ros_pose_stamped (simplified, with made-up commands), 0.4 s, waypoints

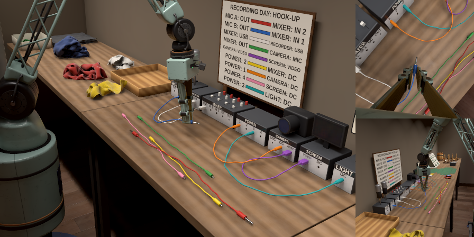R 640 -101 84, 7 -9 -99, -72 -70 1, 12. Base. Camera 106 -1404 686, 33 86 -40, 94 -35 1
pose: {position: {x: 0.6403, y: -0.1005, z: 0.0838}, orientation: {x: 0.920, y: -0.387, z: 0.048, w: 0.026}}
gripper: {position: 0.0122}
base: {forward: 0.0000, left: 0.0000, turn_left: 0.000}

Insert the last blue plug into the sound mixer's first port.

pose: {position: {x: 0.6844, y: -0.0312, z: 0.0790}, orientation: {x: 0.988, y: -0.145, z: 0.051, w: 0.009}}
gripper: {position: 0.0030}
